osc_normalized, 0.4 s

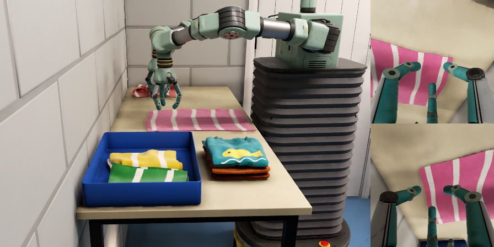R 646 -95 109, 5 2 -100, -73 68 -2, 53, tips 0 -34 146, 30 17 147, -30 17 147. L 617 137 109, -1 0 -100, 73 68 -1, 53, tips 0 35 147, 30 -18 147, -30 -17 147. Base. Camera 660 1574 506, -8 -95 -31, -100 8 1

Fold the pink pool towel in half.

[-0.008, -0.091, -0.045, -0.020, 0.040, -0.025, 0.25, 0.000, 0.000, 0.000, 0.000, 0.000, 0.000, 0.000, 0.000, 0.000, 0.108, -0.019, -0.050, -0.002, -0.004, 0.040, 0.25, 0.000, 0.000, 0.000, 0.000, 0.000, 0.000, 0.000, 0.000, 0.000, 0.000, 0.000, 0.000]
